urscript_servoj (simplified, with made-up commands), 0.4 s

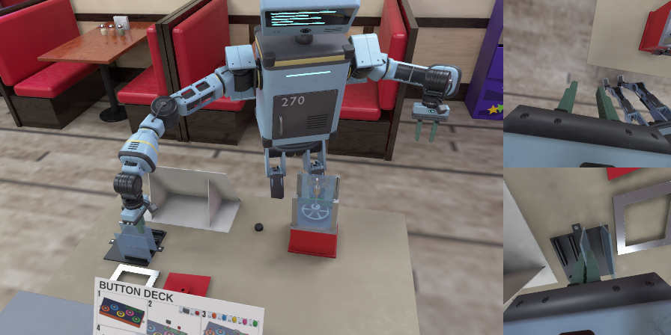R joints 83 67 -97 48 101 -67 -89, 420 -679 125, -1 0 -100, 93 -38 0, 2. L joints 57 72 -29 124 86 -102 19, 376 365 344, 15 -7 -99, -42 -91 0, 36. Torso joints 500. Base. Camera 1439 -381 1074, -81 9 -58, 14 99 -5
right: servoj([1.4451, 1.1749, -1.6864, 0.8364, 1.7650, -1.1756, -1.5559])
right: rq_move(250)
left: servoj([0.9997, 1.2542, -0.5120, 2.1726, 1.4943, -1.7828, 0.3380])
left: rq_move(173)
set_torso([0.500])
set_base([0.000, 0.000, 0.0000])

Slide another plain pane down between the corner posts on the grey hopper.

right: servoj([1.4889, 1.2086, -1.6736, 0.8869, 1.7305, -1.2220, -1.5301])
right: rq_move(255)
